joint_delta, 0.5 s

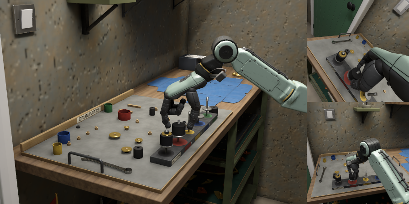R joints -34 -8 131 -2 -86 3, 413 240 93, 0 0 -100, 86 51 0, 29, tips 19 23 148, 20 90 150, 8 53 89, -13 48 79. Torso joints 711. Base. Camera -164 1154 514, 57 -76 -31, -80 -60 1

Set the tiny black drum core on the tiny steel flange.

R558544519523439468494t500503501i500496500m500500500r500500500 B500500500
